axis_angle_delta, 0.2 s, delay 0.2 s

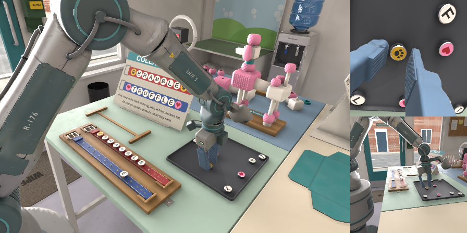R 603 -146 855, 18 0 -98, 98 1 18, 28. Base. Camera 44 -446 1370, 66 56 -50, 66 -75 4

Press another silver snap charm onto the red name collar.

position: 0.1 -0.1 -0.3; rotation: 0.59 0.68 -0.44 0.2
base: 0.0 0.0 0.0
